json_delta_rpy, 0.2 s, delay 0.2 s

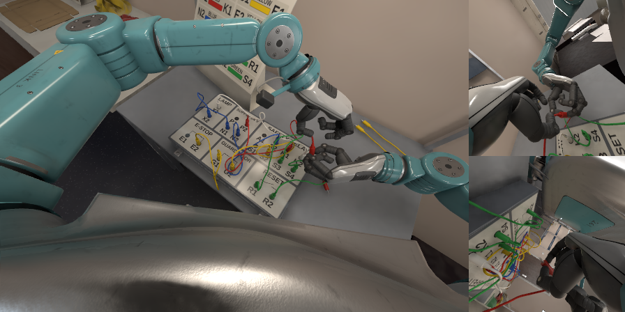R 339 -153 1000, 68 68 -26, -70 71 1, 2, tips 18 34 106, 18 57 108, 6 45 65. L 351 -156 1046, -13 -20 -97, 17 96 -22, 12, tips 18 -28 106, 18 -65 108, 7 -44 75. Base. Camera 126 9 1353, 44 6 -90, 14 -99 0

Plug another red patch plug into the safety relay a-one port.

{"right": {"grip": 0.00}, "left": {"position": {"x": -0.4, "y": 0.8, "z": -2.2}, "rotation": {"roll": 0.1, "pitch": 1.7, "yaw": 3.1}, "grip": 0.13}}
